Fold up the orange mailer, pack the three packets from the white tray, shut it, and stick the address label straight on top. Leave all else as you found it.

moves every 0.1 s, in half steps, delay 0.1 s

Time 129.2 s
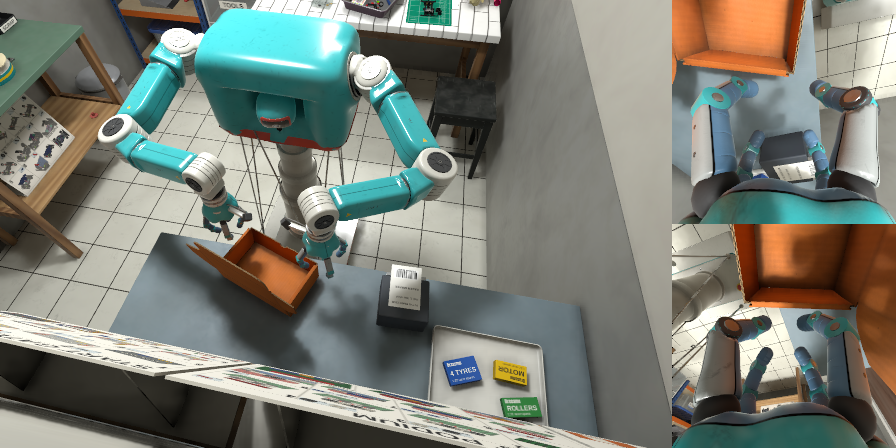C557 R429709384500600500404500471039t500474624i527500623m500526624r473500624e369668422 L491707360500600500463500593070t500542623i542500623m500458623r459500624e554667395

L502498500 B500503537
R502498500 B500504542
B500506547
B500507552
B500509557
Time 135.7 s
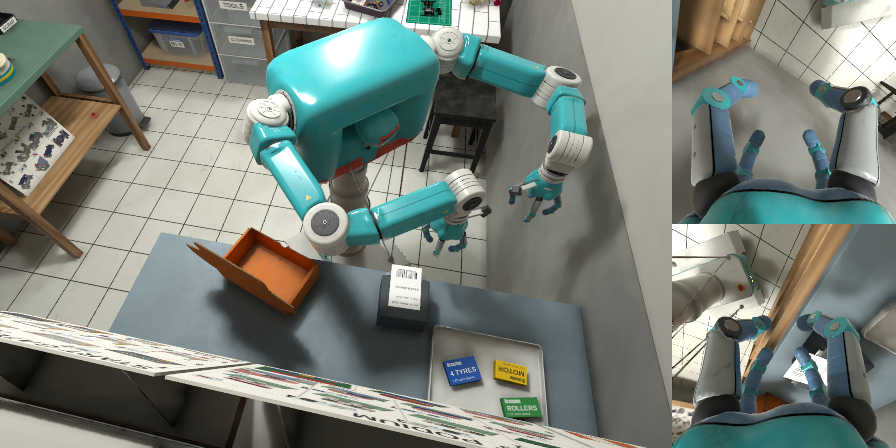C557 R556708367500600500444500417039t500474624i527500623m500526624r473500624e488668357 L618707389500600500412500548070t500542623i542500623m500458623r459500624e645667459

R497498497 B498523423
B499520422
B500517424
L500498500 B500514420
B501511417
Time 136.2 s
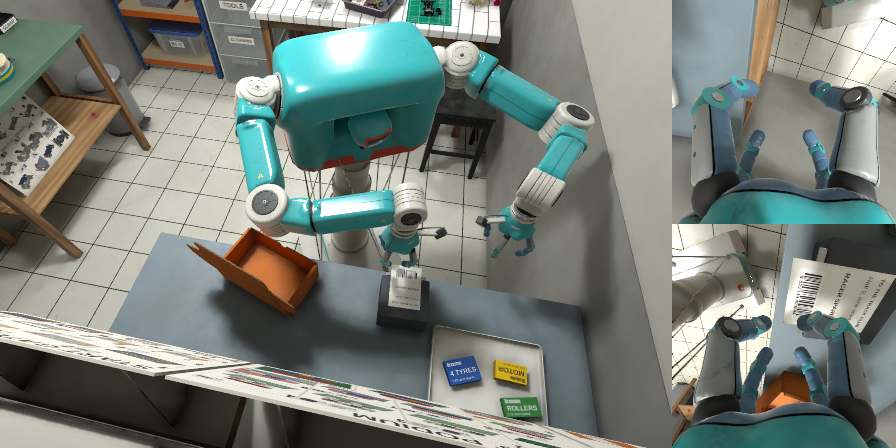C557 R528708361500600500424500435039t500474624i527500623m500526624r473500624e457668372 L594707365500600500429500570070t500542623i542500623m500458623r459500624e637668421

B502508421
B502505422
B503502422
B504499425
B503497427
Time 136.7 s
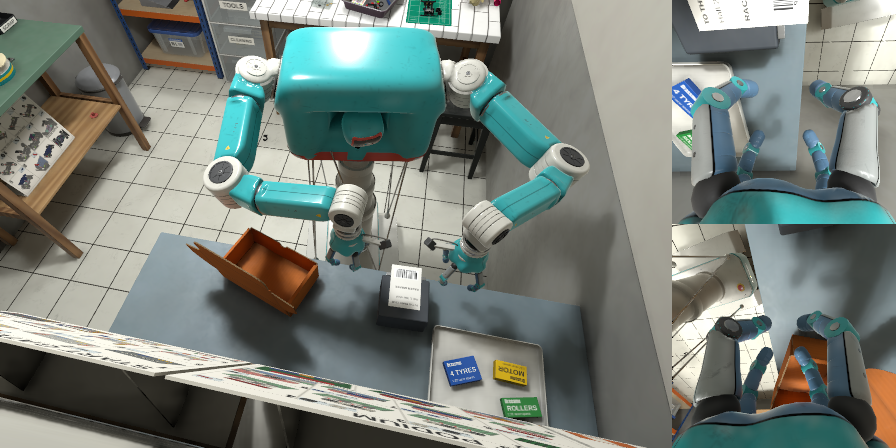C557 R498708362500600500409500459039t500474624i527500623m500526624r473500624e433668392 L563707346500600500452500587070t500542623i542500623m500458623r459500624e620667388

B502495431
B502492439
B502489444
B502487449
B501485455
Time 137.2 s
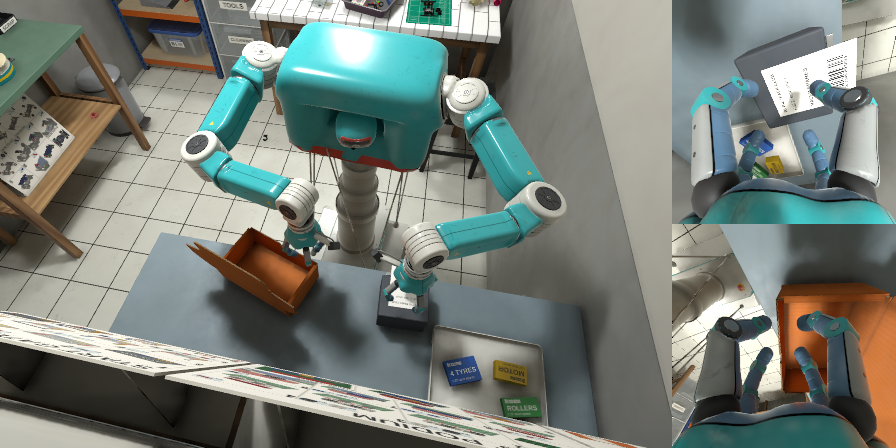C557 R474708367500600500402500483039t500474624i527500623m500526624r473500624e419668412 L533707336500600500474500597070t500542623i542500623m500458623r459500624e599668363

B500482461
B500481462
B501479466
B501478470
B502477477
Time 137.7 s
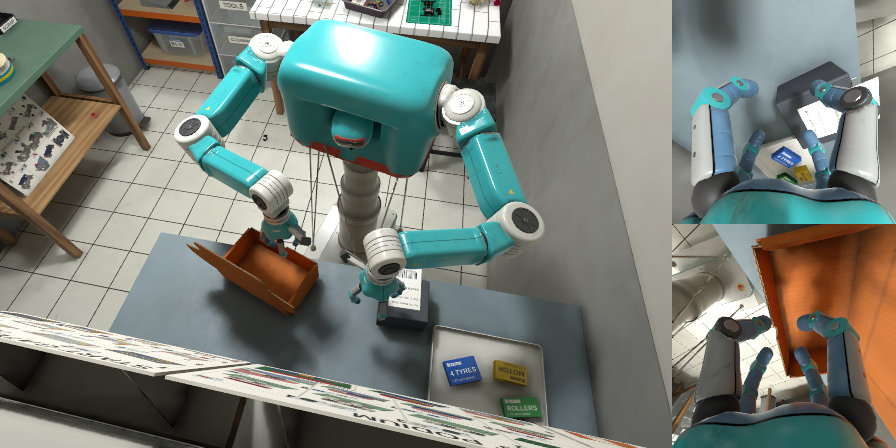C557 R463709372500600500400500495039t500474624i527500623m500526624r473500624e413668423 L517707335500600500486500599070t500542623i542500623m500458623r459500624e587667353

B503476480
L501496504 B503475488
hold
hold
hold
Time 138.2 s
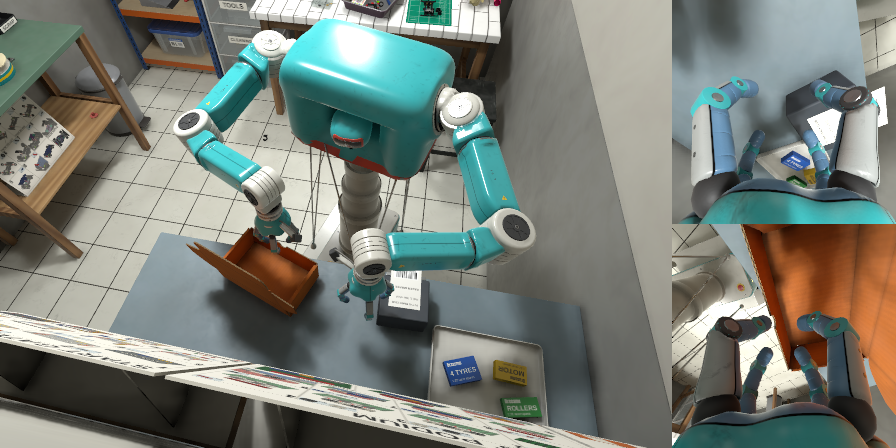C557 R460708374500600500400500499039t500474624i527500623m500526624r473500624e412668428 L513707335500600500490500599070t500542623i542500623m500458623r459500624e583667350

hold
R502498500
hold
hold
R500496502500498500500 L502498500500502500500i501500500m500499500r499500500 B500500500
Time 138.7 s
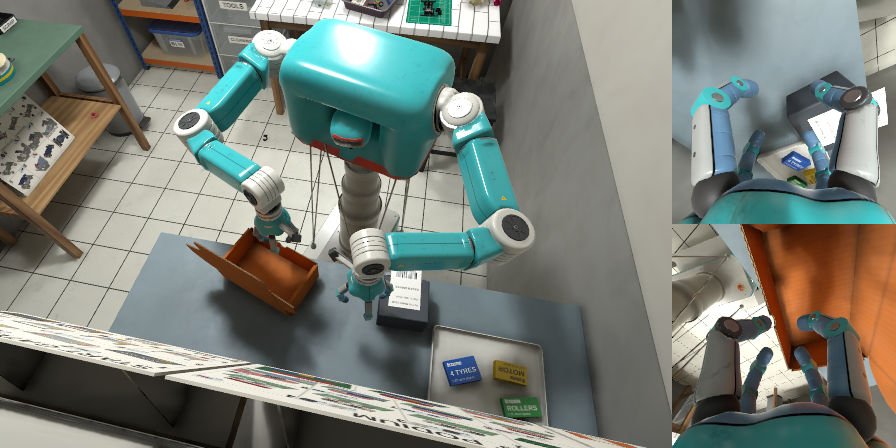C557 R460709374500600500400500499039t500474624i527500623m500526624r473500624e412668428 L513707335500600500490500600070t500542623i542500623m500458623r459500624e582668350

R493494505498484500500 L509498496500518500500t500509500i509500500m500491500r491500500
R483492511498470500500 L515496497498536502500
R482494506498456498500 L526500485498550502500
R478492506499448496500 L533502480498560500500
R475488513497444495500 L534498485496566499500
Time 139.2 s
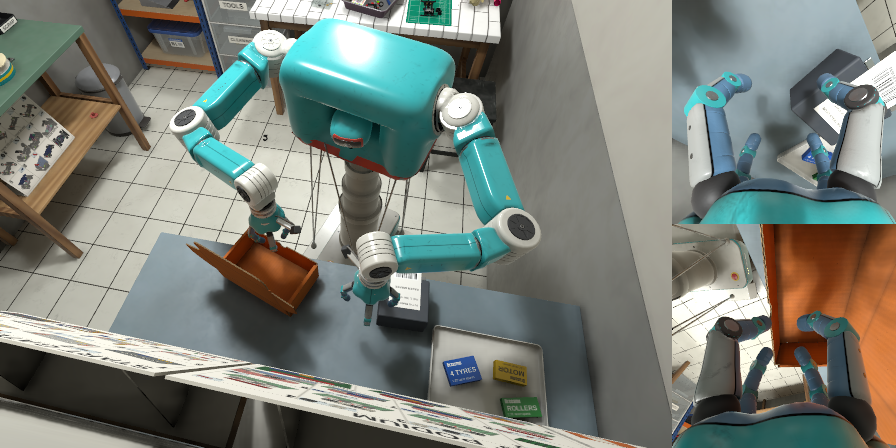C557 R456707376502600499405502468039t500474624i527500623m500526624r473500624e408667431 L518708332499600499526501596087t500551623i550500623m500450624r451500624e587667351

R470488516497442497500 L528498484496570501500
R468490514498442498500 L525500481498570502500
R468490514498444498500 L523500480498570500500
R468490514497444497500 L526500483496568499500
R471490512497442497500 L528500484496568499500
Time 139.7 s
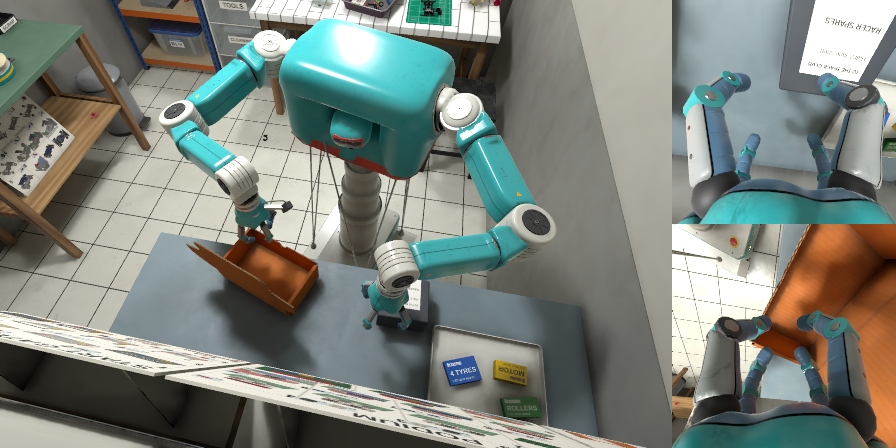C557 R447705379506600498436502423039t500474624i527500623m500526624r473500624e400667436 L525709326498600497580504560088t500551623i551500623m500450623r450500624e594666352

R473490511497442497500 L530500482494568499500
R471490512497442497500 L529500482494568499500
R471490512495444497500 L529500482495568497500
R473490513495444497500 L528500484497568497500e523488507
R471490512494444499500 L528500484496568499500
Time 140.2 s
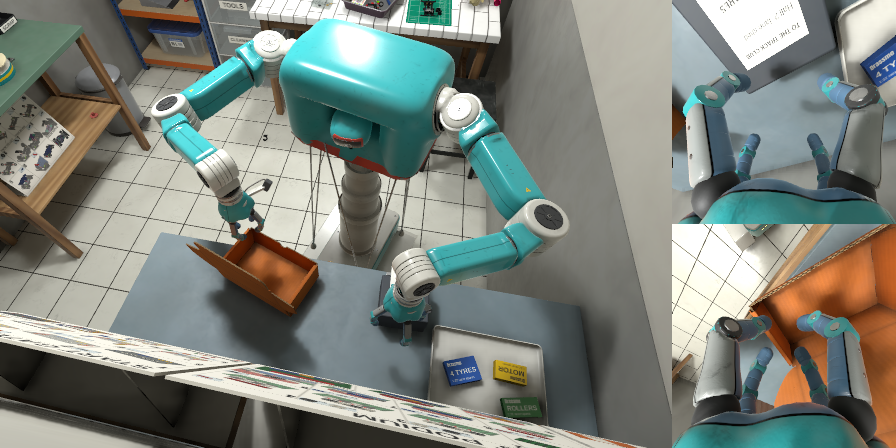C557 R439703381510600498485499401039t500474624i527500623m500526624r473500624e395666442 L533710321497600494600503499088t500551623i551500623m500450623r450500624e600664354

R471490512492442498500 L529500482494568499500
R471490512493442496500 L529500482495570497500
R471490512494444499500 L529498482495568497500
R473490513494444499500 L529500482495568497500
R473488513493442496500 L530500484493568496500
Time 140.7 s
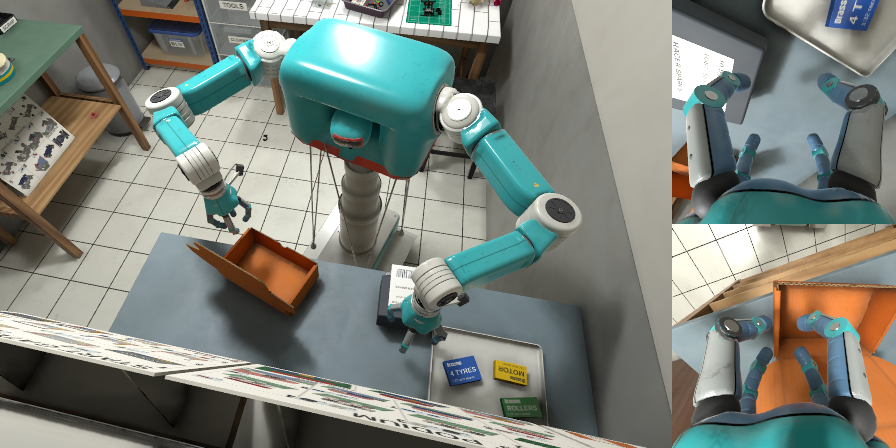C557 R431701384513599497539492408039t500474624i527500623m500526624r473500624e390665448 L541710316495600493579500439088t500551623i551500623m500450623r450500624e606663356

R471488512492442498500 L528500484493568496500
R471490512492444498500 L528500484493566494500
R471490510490444498500e485492521 L530502482495562495500
R471490512488444497500 L533506480495558497500
R473490513488444497500 L538514477496542499500
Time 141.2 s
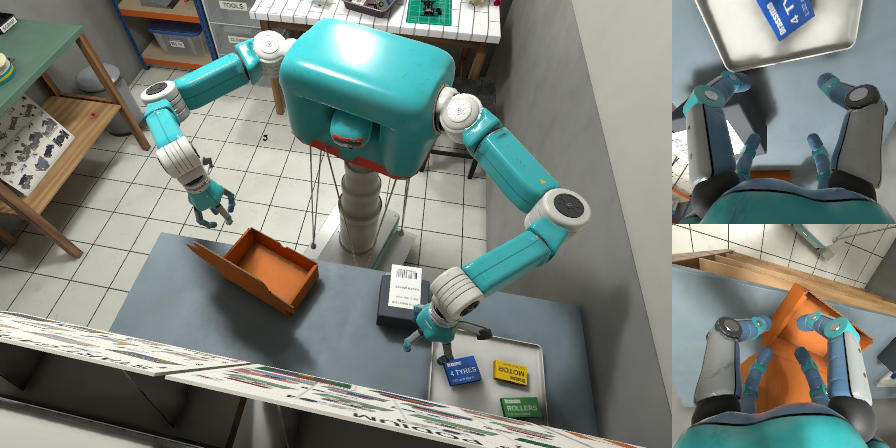C557 R422699387517598496583483447039t500474624i527500623m500526624r473500624e385664454 L550712310493599490526492404088t500551623i551500623m500450623r450500624e611662359

R473490513488444499500 L544522475496526499500
R471490512490444500500 L549532474
R473488513490444498500 L551534472498504500500
R473490513488444497500 L551536472
R473490511488444499500 L549536474
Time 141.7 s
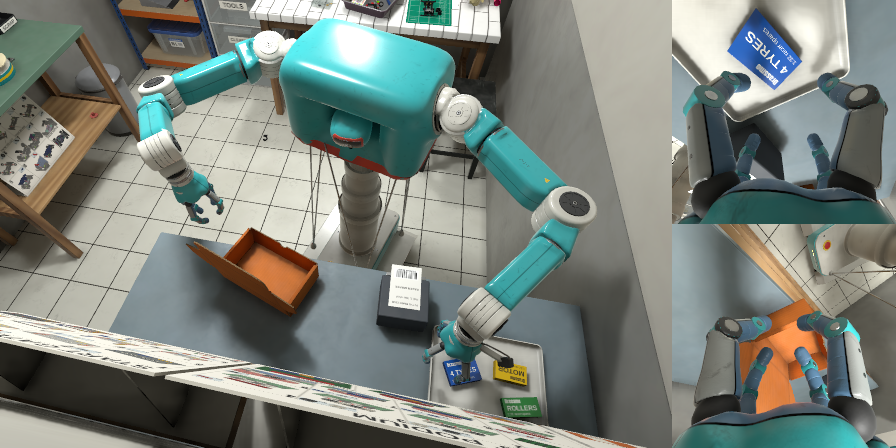C557 R415697390521598496598479493039t500474624i527500623m500526624r473500624e383664459 L562721303493599490517491402088t500551623i551500623m500450623r450500624e615664361

R476490509490452500500 L542530476
R482492508494464499500 L534524483e500502498
R490496506496480499500 L518512492
L507500497
hold
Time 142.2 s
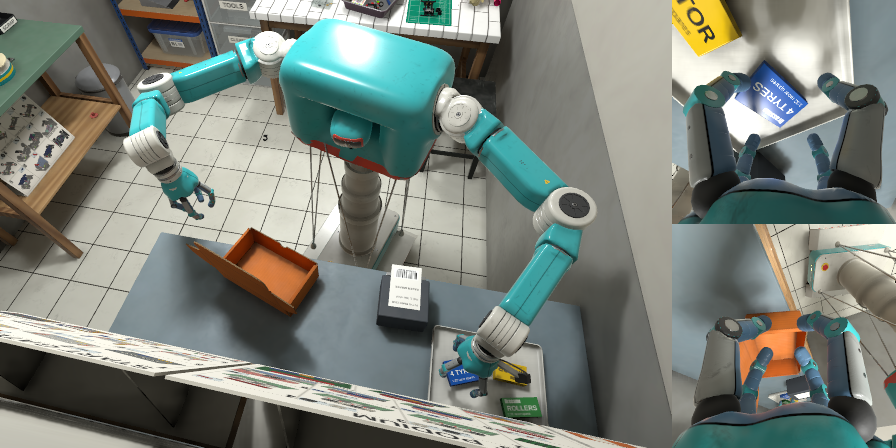C557 R410696391522597496595479522039t500474624i527500623m500526624r473500624e382664461 L569727298493599490517491402088t500551623i551500623m500450623r450500624e616665362

R502496500500500500500 L502498502
Lt500499500i499500500
L505504505
L509512508
L508518510
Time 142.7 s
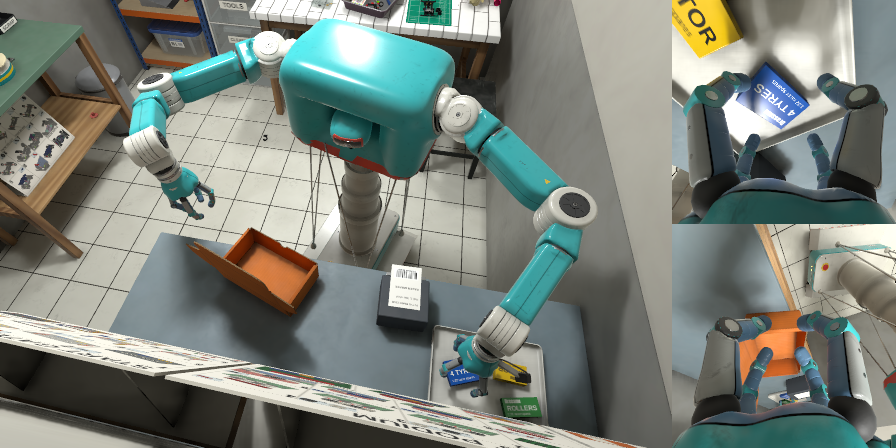C557 R410696391522597496595479522039t500474624i527500623m500526624r473500624e382664461 L570728299493599490517491402087t500550623i550500623m500450623r450500624e617666362

L507522508
L503522505
L502522502
L502518500
L500514500
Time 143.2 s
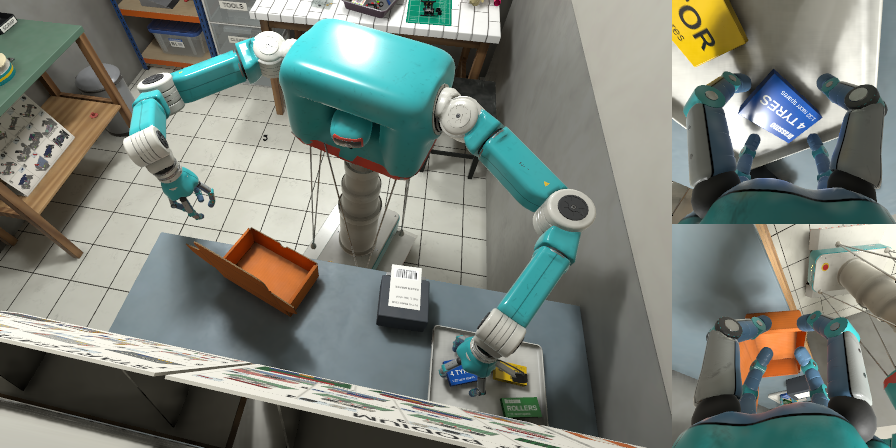C557 R410696391522597496595479522039t500474624i527500623m500526624r473500624e382664461 L571735300493599490517491402087t500550623i550500623m500450623r450500624e617669363

hold
Lm500501500
hold
L500502502500500500500
Lt500497500i496500500m500504500r503500500
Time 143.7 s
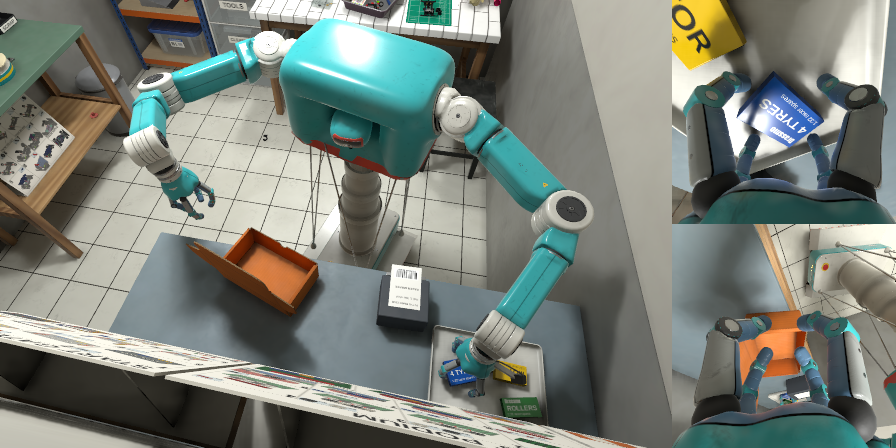C557 R410696391522597496595479522039t500474624i527500623m500526624r473500624e382664461 L571735300493599490517491402087t500550623i550500623m500450623r450500624e617669363

Lt500496500i495500500m500505500r504500500
Li495500500m500505500
Lt500497499i495500500m500505500r504500499
Lt500497499i495500500m500505500r504500499
Lt500496500i495500501m500505501r505500500
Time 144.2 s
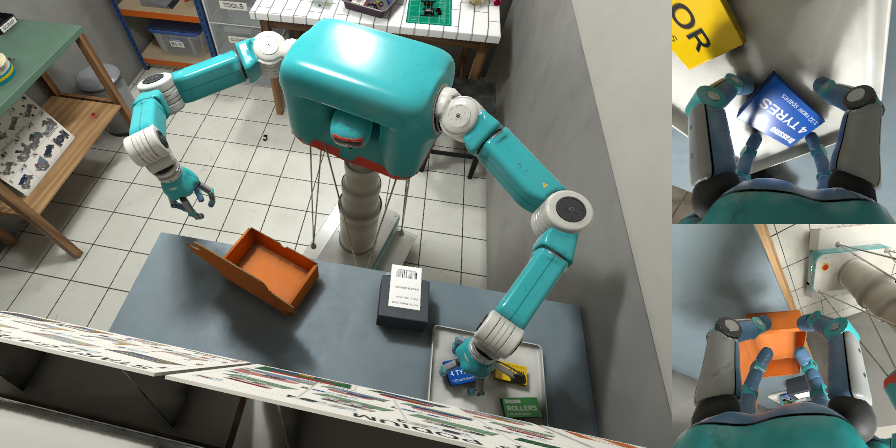C557 R410696392522597496595479522039t500474624i527500623m500526624r473500624e382664461 L571736300493599490517492402078t500545623i546500623m500454623r455500623e617669363

Lt500495500i495500500m500505500r505500500
Lt500495500i495500500m500505500r505500500
Lt500495500i499500500m500505500r499500500
Lt500495500i500500501m500505500r499500500
Lt500496500i500500501m500505500
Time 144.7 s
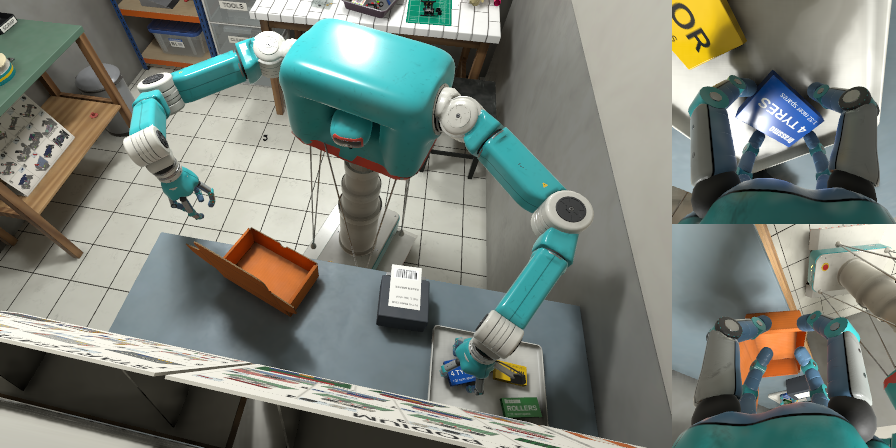C557 R410696392522597496595479522039t500474624i527500623m500526624r473500624e382664461 L570736300493599490517491402065t500538623i544500623m500460623r457500623e617669363

Lt500496500m500505500
Lt500496500m500505500
Lt500496500m500505500
Lt500496500m500505500
Lt500496500m500505500
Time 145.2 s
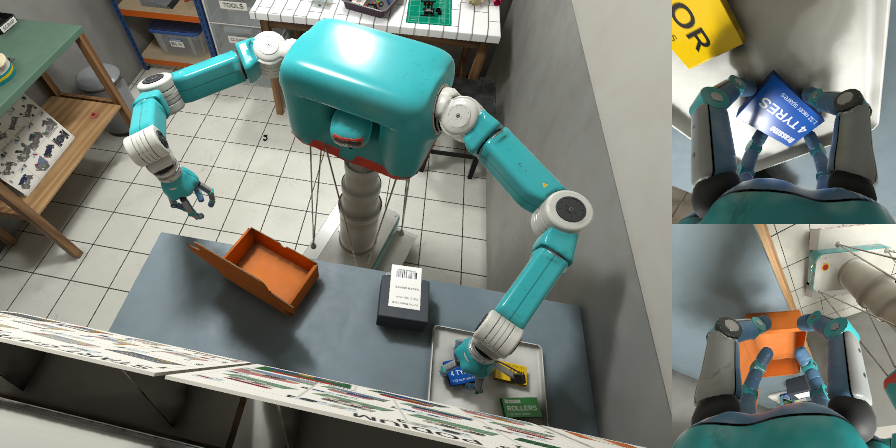C557 R410696392522597496595479522039t500474624i527500623m500526624r473500624e382664461 L570735300493599490517491402053t500532623i544500623m500465623r456500623e617669363

Lt500500501i499500500m500501500r501500500
Lt500495499i490500499m500509498r509500499
Lt500490496i482500497m500516495r518500497
Lt500486494i477500495m500521492r522500495
Lt500487495m500520493
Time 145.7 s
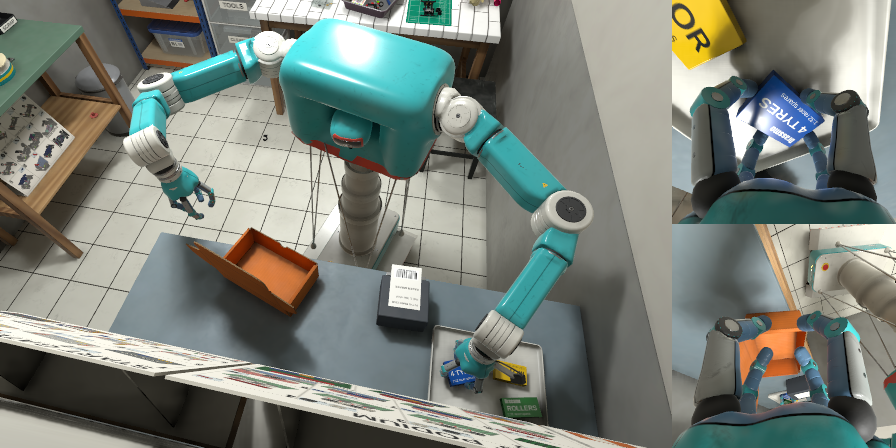C557 R410696391522597496595479522039t500474624i527500623m500526624r473500624e382664461 L571736300493599490517491402050t500530622i542500623m500467623r459500623e617669363

hold
Li479500496
Lr520500496
L502498502
L502488502
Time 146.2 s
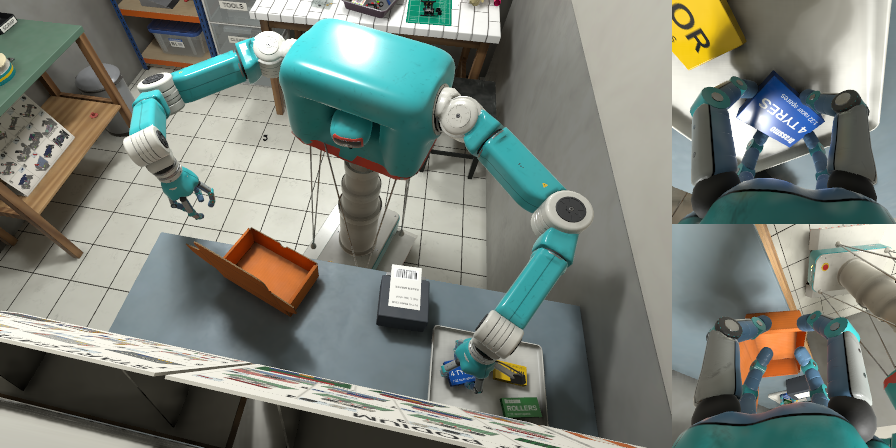C557 R410696391522597496595479522039t500474624i527500623m500526624r473500624e382664461 L571736300493599490517491402049t500530622i541500623m500468623r459500623e617669363

L502478500
L500466500
L500462502
L500464502
L502472502
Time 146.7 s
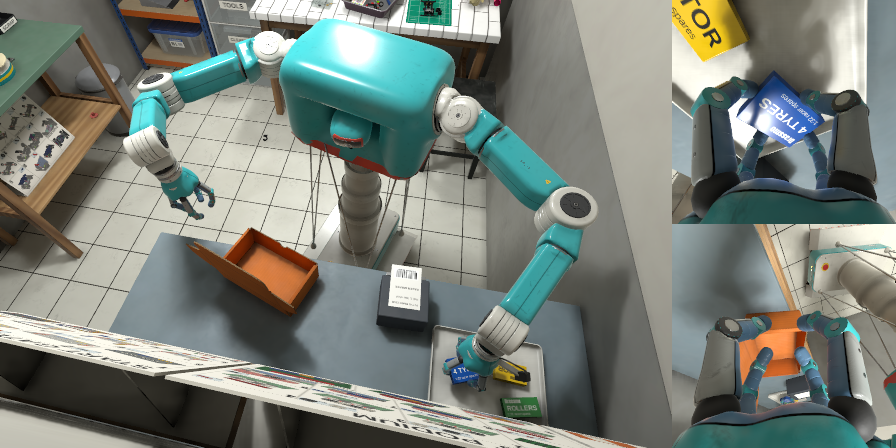C557 R410696391522597496595479522039t500474624i527500623m500526624r473500624e382664461 L571728300493599490517491402049t500530622i541500623m500467623r459500623e618666363

L502482500
L500492500
hold
hold
L483482511
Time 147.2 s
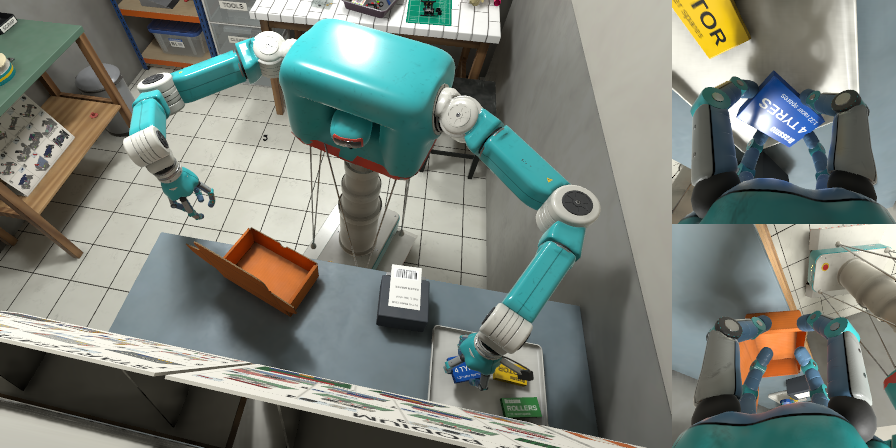C557 R410696391522597496595479522039t500474624i527500623m500526624r473500624e382664461 L570726300493599490517491402049t500530622i541500623m500467623r459500623e618665363

L465466521500498500500
L451454530
L441448536502496500500
L435448537
L430452538502496500500
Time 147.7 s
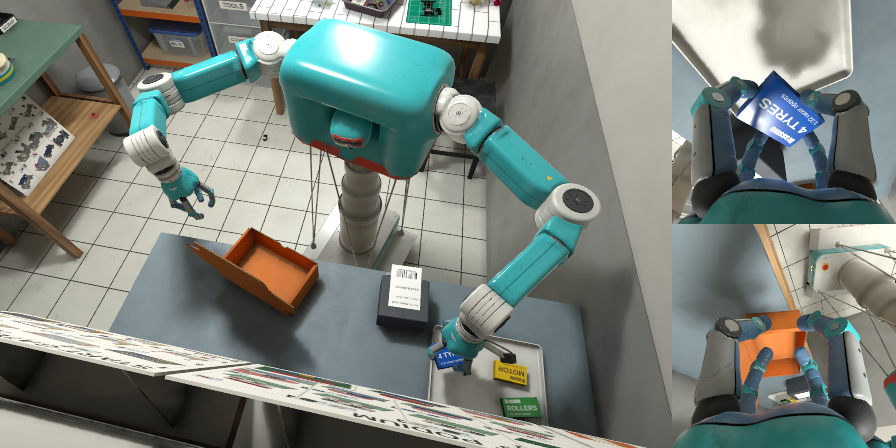C557 R410696391522597496595479522039t500474624i527500623m500526624r473500624e382664461 L556715308493599490519492402049t500530622i541500623m500467623r459500623e615662361

L425462543
L420474546500496502500
L416486549502496502500e459504481
L411494551502496500500e449508479
L409496552502496500500e438508476
